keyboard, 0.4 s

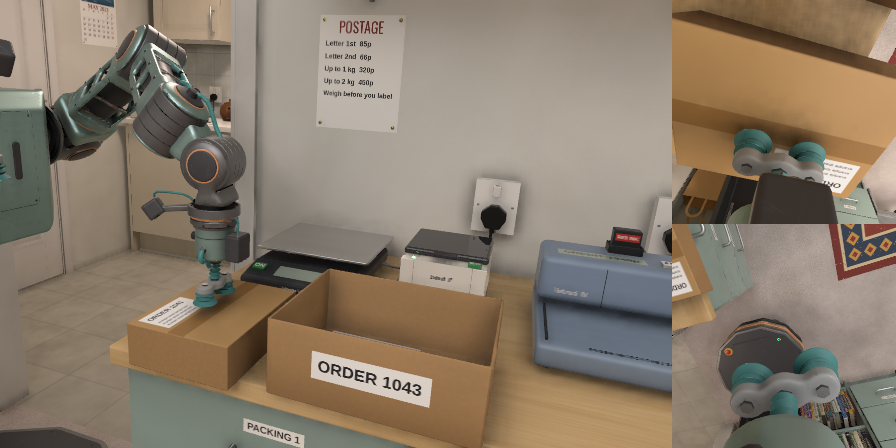R -361 110 511, 0 100 0, -34 0 -94, 40. L -156 293 680, 0 100 1, -35 1 -94, 0. Camera 367, 1 25 97, 100 -5 0

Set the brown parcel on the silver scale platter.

L> f9
